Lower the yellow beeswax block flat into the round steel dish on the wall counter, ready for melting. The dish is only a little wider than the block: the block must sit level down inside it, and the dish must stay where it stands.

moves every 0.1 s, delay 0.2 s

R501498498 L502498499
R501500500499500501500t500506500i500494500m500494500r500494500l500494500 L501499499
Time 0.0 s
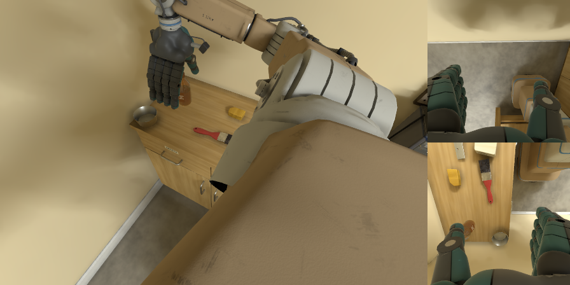C554 R471604389501600499453500412157t500404681i543593684m514593684r486593684l457593684e547562366 L315640199500600500548500588156t500597680i543407683m514407683r486407683l457407683e393582171

R501504503497500502500t500511500i500489500m500489500r500489500l500489500
R502509506495500504500t500511500i500489500m500489500r500489500l500489500
R502513509493500506500t500510499i500489500m500489500r500489500l500489500
R503516510492501507500t500509499i500489500m500489500r500489500l500489500
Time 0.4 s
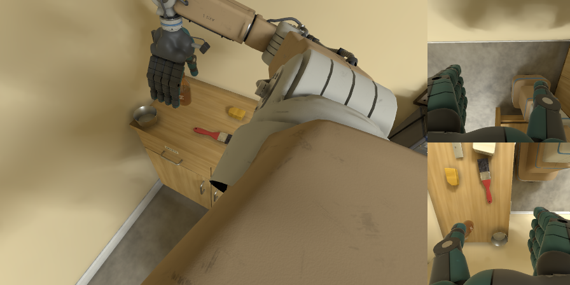C554 R471606390499600496453496412149t500411682i543585684m514585684r486585684l457585684e547562366 L315640199501600499548500588156t500597680i543407683m514407683r486407683l457407683e394582172

R503517510492501508500t500510499i500489499m500489499r500489499l500489499
R504517510492501509500t500510499i500490499m500490499r500490499l500490499
R505517510493501510500t500510500i500489500m500489500r500489500l500489500 L501498498
R506517510494502510500t500511500i500488500m500488500r500488500l500488500
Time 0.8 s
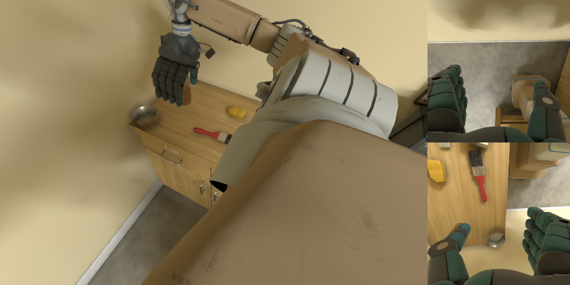C554 R472614395489598483453480414124t500422681i543572684m514572684r486572684l457572684e550562365 L315640199500600499548500588156t500597680i543407683m514407683r486407683l457407683e393582171

R507516510495503510500t500511500i500488500m500488500r500488500l500488500
R508516510496503511500t500511500i500488500m500488500r500488500l500488500
R509516510497504511500t500511500i500488500m500488500r500488500l500488500
R511516509497505511500t500511500i500488500m500488500r500488500l500488500
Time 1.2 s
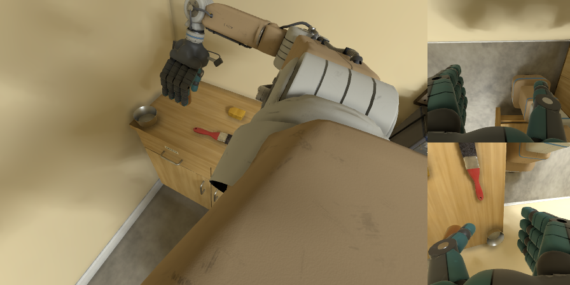C554 R473621399476594475455466418102t500432681i543560684m514560684r486560684l457560684e554563363 L315640199500600499548500588156t500597680i543407683m514407683r486407683l457407683e393582171

R512515509498505511500t500511500i500488500m500488500r500488500l500488500
R514515510499505511500t500511500i500488500m500488500r500488500l500488500
R516514511500506511500t500511500i500495500m500495500r500495500l500495500
R518513511501507510500t500512500i500495500m500495500r500495500l500495500
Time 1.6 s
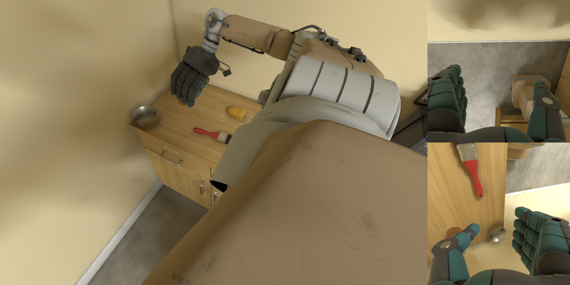C554 R477628404459587472456455423077t500443681i543546684m514546684r486546684l457546684e560564361 L315640199501600499548500588156t500597680i543407683m514407683r486407683l457407683e393582171

R519513510501507510500t500512500i500497500m500497500r500497500l500497500
R521512510502508509500t500506499i500495499m500495499r500495499l500495499
R524512511503509508500t500502500i500498500m500498500r500498500l500498500
R526511511504509508500t500502500i500499500m500499500r500499500l500499500
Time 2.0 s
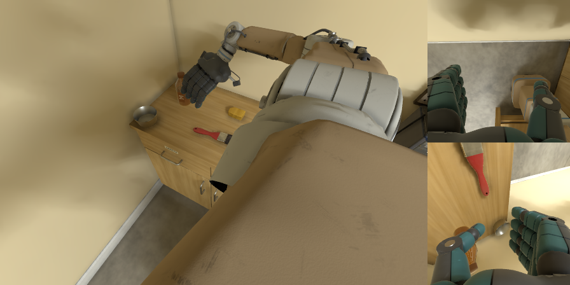C554 R484636410442578478457447427056t500456681i543538684m514538684r486538684l457538684e567564358 L315640199501600500548500588156t500597680i543407683m514407683r486407683l457407683e393582171

R528511510504509507500t500511498i500496500m500496500r500496500l500496500
R530510509504510506500t500503500i500501500m500501500r500501500l500501500
R531510509504510505500i500501500m500501500r500501500l500501500
R532509508504510504500
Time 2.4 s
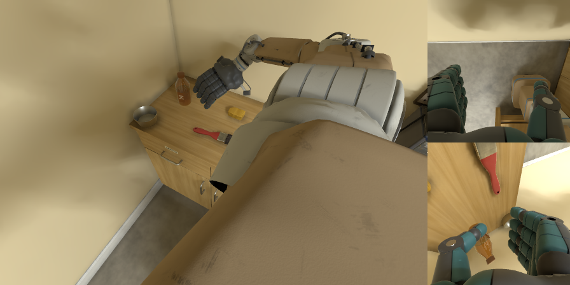C554 R495641416431572490453445431048t500461680i543535683m514535683r486535683l457535683e574563354 L314640199501600500548500588156t500597680i543407683m514407683r486407683l457407683e393582172

R532508507504510503500
R533508505504510502500
R533507504504510501500
R533507503503510501500
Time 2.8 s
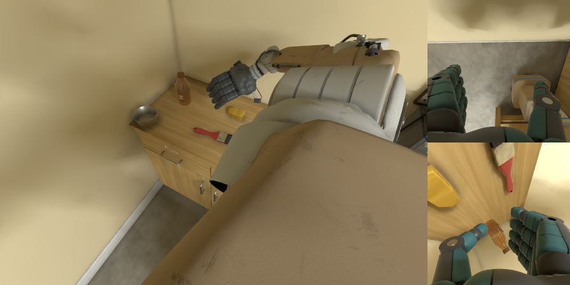C554 R508646420427568505446446435050t500461680i543536683m514536683r486536683l457536683e582562349 L314640199500600500548500588156t500597680i543407683m514407683r486407683l457407683e393582172

R533506502503509500500
R534506500503509500500
R534506499503509499500 L501499499
R532505498502508499500
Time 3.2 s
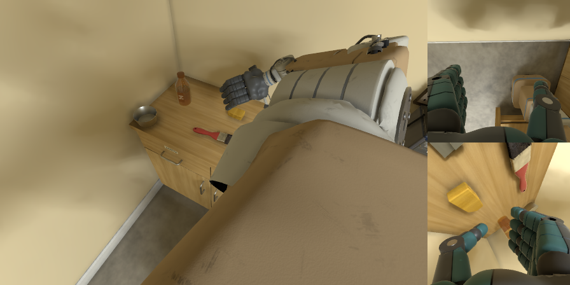C554 R522649422428567518437449441050t500461680i543536683m514536683r486536683l457536683e588559345 L314640199500600499548500588156t500597680i543407683m514407683r486407683l457407683e392582172

R527503498502507498500
R521502498502506498500
R515501498501504499500
R510500498
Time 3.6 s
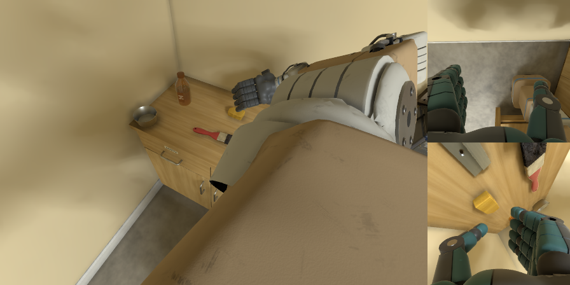C554 R535652423432568528430452448050t500461680i543536683m514536683r486536683l457536683e593556341 L314640199500600499548500588156t500597680i543407683m514407683r486407683l457407683e392582172

R504499498500501500500
hold
hold
hold
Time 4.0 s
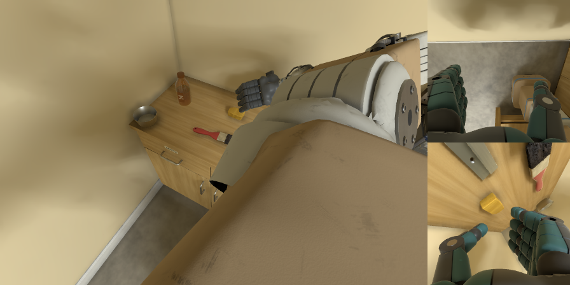C554 R538653423433568530428452449050t500461680i543536683m514536683r486536683l457536683e594556339 L314640199500600499548500588156t500597680i543407683m514407683r486407683l457407683e392582172

hold
R501497498
R501496497
R501496497
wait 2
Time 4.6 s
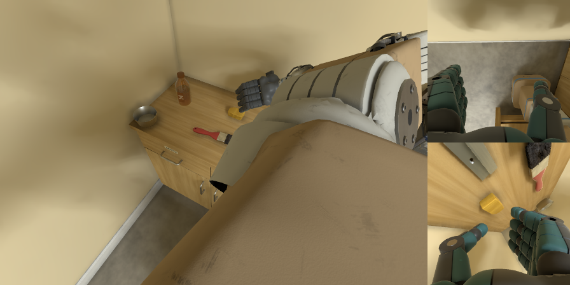C554 R538653422433568530428452449050t500461680i543536683m514536683r486536683l457536683e595555339 L314640199500600499548500588156t500597680i543407683m514407683r486407683l457407683e392582172

R500498499
R497502500
R495508502500499500500
R492514504
R490517505500499500500
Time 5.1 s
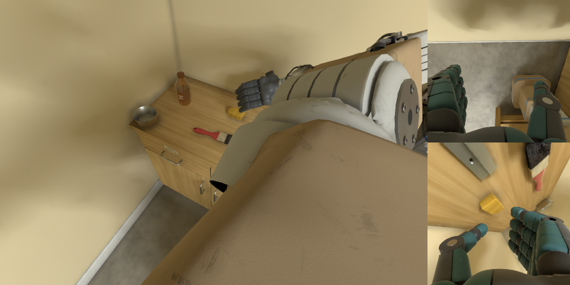C554 R538653423433568530428452449050t500461680i543536683m514536683r486536683l457536683e594556340 L314640199500600499548500588156t500597680i543407683m514407683r486407683l457407683e392582172

R490517505
R491515504500499499500
R492512503
R493509502
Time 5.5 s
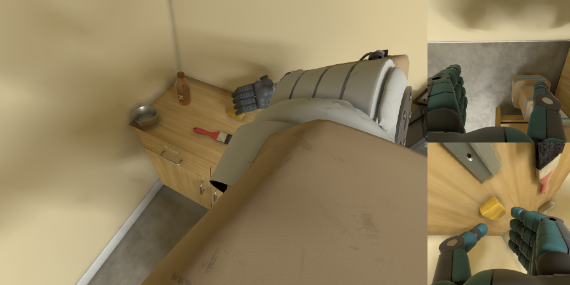C554 R534661425432568529429452448050t500461680i543536683m514536683r486536683l457536683e590567340 L314640199500600499548500588156t500597680i543407683m514407683r486407683l457407683e392582172

R495507501
R497504500
R499501500
R500499499
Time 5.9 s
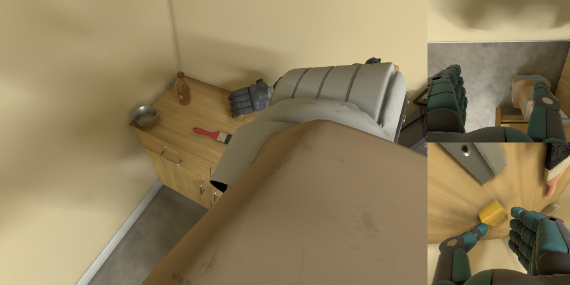C554 R531666426433568528429452448050t500461680i543536683m514536683r486536683l457536683e585574340 L314640199500600499548500588156t500597680i543407683m514407683r486407683l457407683e392582172

hold
hold
Rt500503500i500497500m500497500r500497500l500497500
Rt500509500i500492500m500492500r500492500l500492500
Rt500512500i500488500m500488500r500488500l500488500
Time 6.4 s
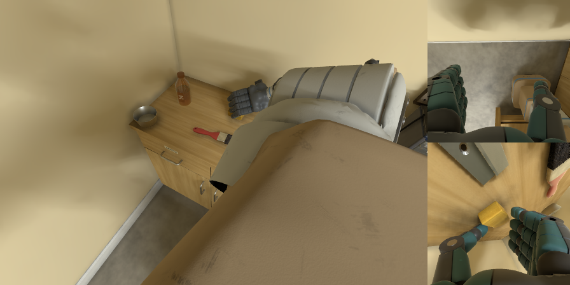C554 R530667427433568529429453448050t500461680i543536683m514536683r486536683l457536683e584575340 L314640199500600499548500588156t500597680i543407683m514407683r486407683l457407683e392582172

Rt500512500i500488500m500488500r500488500l500488500
Ri500488500m500488500r500488500l500488500
Rt500501500i500500499m500500499r500500499l500500499
Rt500505498i500501499m500500499r500500499l500500499
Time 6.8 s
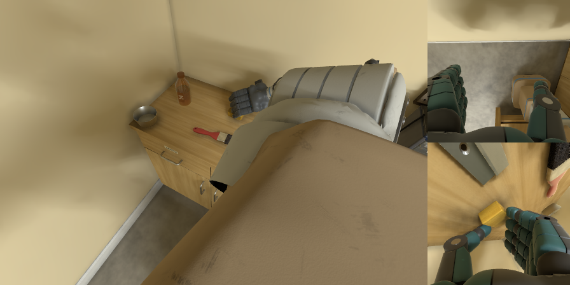C554 R530667427433568529429452448031t500469681i543525684m514525684r486525684l457525684e584575340 L314640199500600499548500588156t500597680i543407683m514407683r486407683l457407683e392582172

Rt500509497i500501499m500500499r500500499l500500499
Rt500510497i500498499m500497499r500497499l500497499
Rt500508497i500497499m500497499r500497499l500497499
Rt500508497i500496499m500496499r500496499l500496499
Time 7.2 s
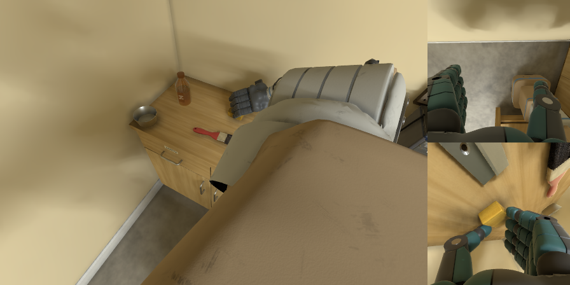C554 R530667427433569529429453448031t500470681i543526683m514526683r486526683l457526683e584575340 L314640199500600499548500588156t500597680i543407683m514407683r486407683l457407683e392582172

Rt500508498
hold
R500497499
R500491499
R499484499
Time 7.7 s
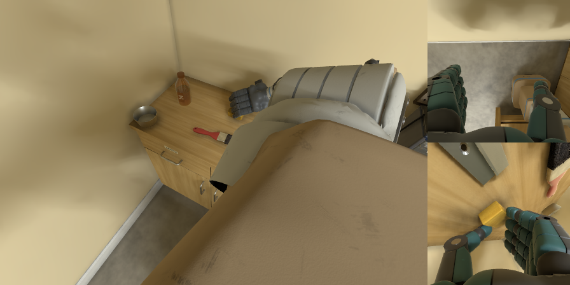C554 R530667427433568529429453448030t500471680i543526683m514526683r486526683l457526683e584575340 L314640199500600499548500588156t500597680i543407683m514407683r486407683l457407683e392582172

R496475498
R491470497
R480467496501499500500
R468468495501498500500
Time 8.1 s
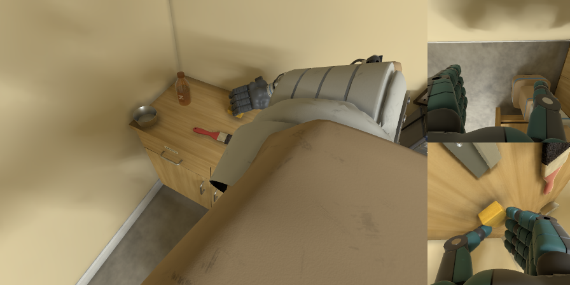C554 R530663427433569529429453448030t500470680i543526683m514526683r486526683l457526683e587569341 L314640199500600499548500588156t500597680i543407683m514407683r486407683l457407683e392582172

R458473495500496499500
R453478494500494498500
R450483494501493498500
R450487493501493498500
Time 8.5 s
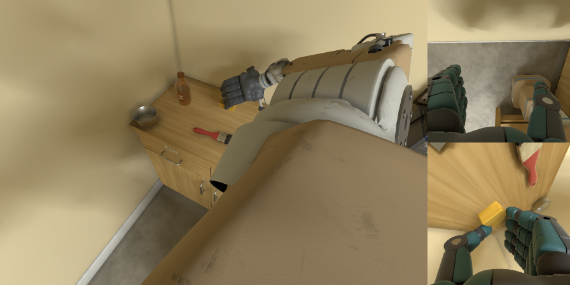C554 R517650425433569527430454446030t500470680i543526683m514526683r486526683l457526683e589557345 L314640199500600499548500588156t500597680i543407683m514407683r486407683l457407683e392582172

R449490493501492497500
R449491493501492497500
R449493493501491496500
R449495493501491496500
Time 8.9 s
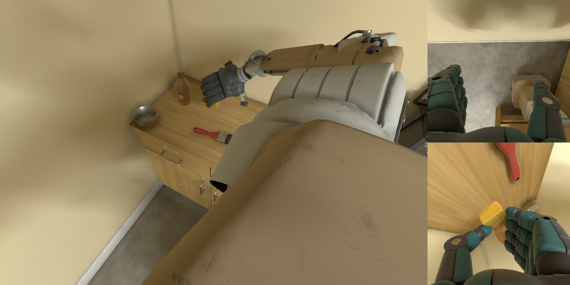C554 R498646423433571522434457439030t500470680i543526683m514526683r486526683l457526683e582560349 L314640199500600499548500588156t500597680i543407683m514407683r486407683l457407683e393582172

R448496494501491496500
R448497493501491496500
R448497493501491496500
R448498493501492496500
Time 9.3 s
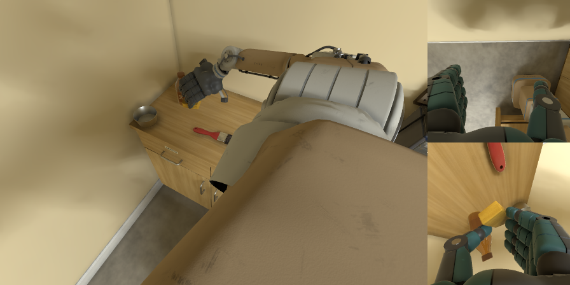C554 R472644420436575513441462429030t500470680i543526683m514526683r486526683l457526683e570572353 L314640199500600499548500588156t500597680i543407683m514407683r486407683l457407683e393582172

R448498493501492496500
R449499492501493497500
R449500492501493497500
R450501492501494497500
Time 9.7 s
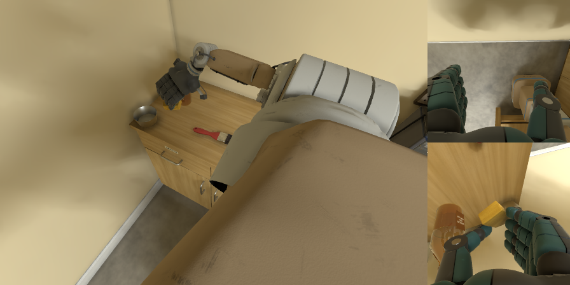C554 R450645418439579506449466421030t500470680i543526683m514526683r486526683l457526683e549583355 L315640199500600499548500588156t500597680i543407683m514407683r486407683l457407683e393582171

R454501493501496498500
R462502494501497499500
R473501495501498499500
R482500496
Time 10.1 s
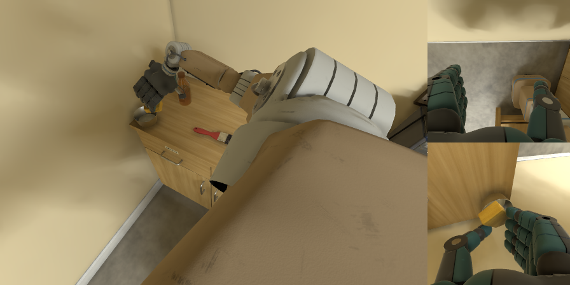C554 R429647415442581501455469417030t500471680i543526683m514526683r486526683l457526683e526588355 L315640199500600499548500588156t500597680i543407683m514407683r486407683l457407683e394582171

R491499497
hold
hold
hold
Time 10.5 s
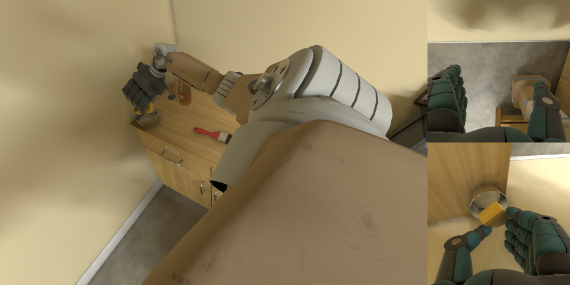C554 R420648414443582500456470415030t500471680i543526683m514526683r486526683l457526683e516588354 L315640199500600499548500588156t500597680i543407683m514407683r486407683l457407683e394582171

hold
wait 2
R502497500
hold
hold
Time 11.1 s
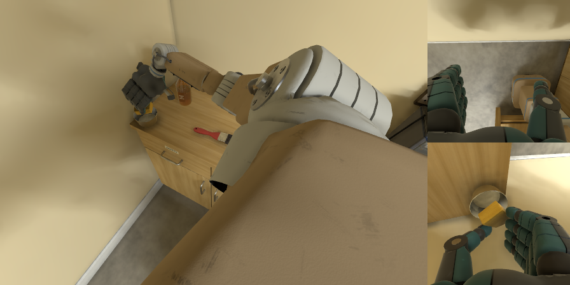C554 R420648414443582500456470415030t500471680i543526683m514526683r486526683l457526683e516588354 L315640199500600499548500588156t500597680i543407683m514407683r486407683l457407683e394582171

hold
R498496502
R495496505
R493500506
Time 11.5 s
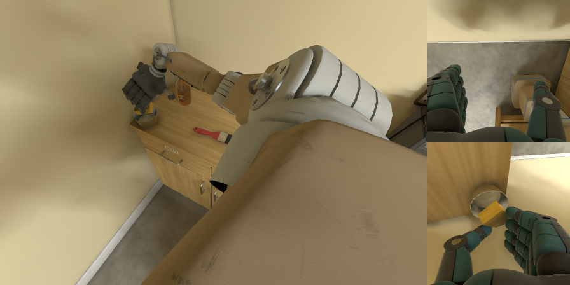C554 R420648414443582501456470415030t500471680i543526683m514526683r486526683l457526683e516588354 L315640199500600499548500588156t500597680i543407683m514407683r486407683l457407683e394582171

R494508505
R497513502
R500515500
R502516498
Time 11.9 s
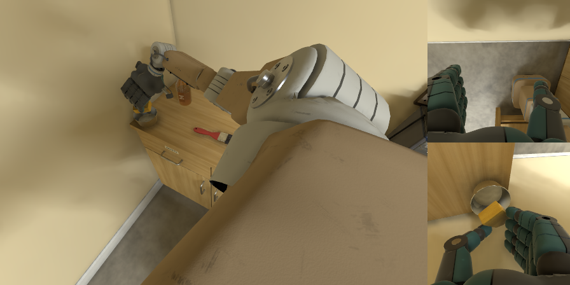C554 R417650417443582500456469416030t500471680i543526683m514526683r486526683l457526683e510586355 L315640199500600499548500588156t500597680i543407683m514407683r486407683l457407683e394582171

R501514498
R501511498
R501509498
R502508498
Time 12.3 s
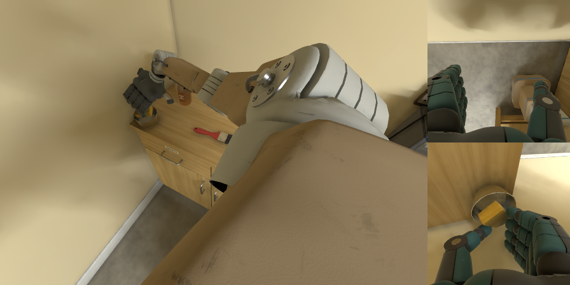C554 R417657418443582500456469416030t500471680i543526683m514526683r486526683l457526683e506586353 L315640199500600499548500588156t500597680i543407683m514407683r486407683l457407683e394582171

R502506498
R501503498
R501501498
hold
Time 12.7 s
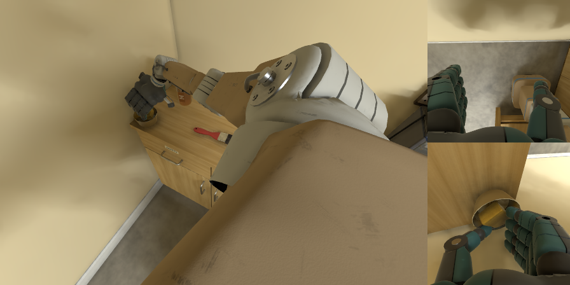C554 R417662418442582500456469416030t500471680i543526683m514526683r486526683l457526683e503586353 L315640199500600499548500588156t500597680i543407683m514407683r486407683l457407683e394582171

hold
hold
R503493497t500504499i500498499m500498499r500498499l500498499
R503489497t500499500i500499500m500499500r500499500l500499500
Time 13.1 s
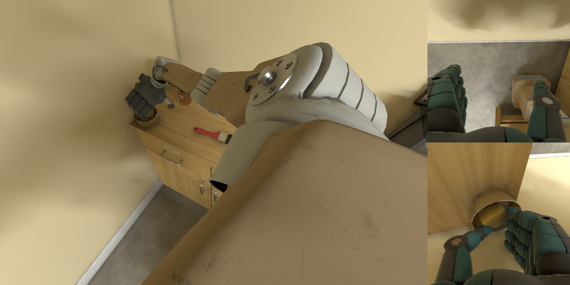C554 R417663418443582501456470416030t500471680i543526683m514526683r486526683l457526683e502585353 L315640199500600499548500588156t500597680i543407683m514407683r486407683l457407683e394582171

R503483498i500501500m500501500r500501500l500501500
R503478498t500499500i500502500m500502500r500502500l500502500
R505474498t500499500i500503500m500503500r500503500l500503500
R507471498t500498500i500503500m500503500r500503500l500503500
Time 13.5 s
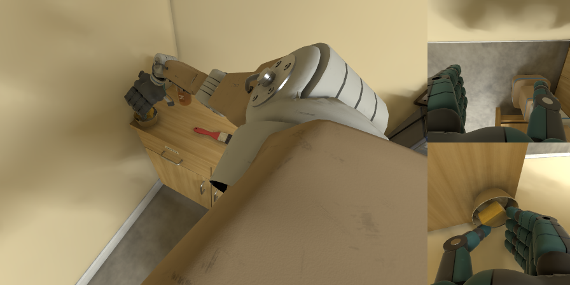C554 R417659418443582501456470415033t500468680i543526684m514526684r486526684l457526684e505586353 L315640199501600499548500588156t500597680i543407683m514407683r486407683l457407683e394582171

R511466499t500492500i500509500m500509500r500509500l500509500
R515464499t500486500i500513500m500513500r500513500l500513500
R519464500t500485500i500515500m500515500r500515500l500515500
R521467500t500488500
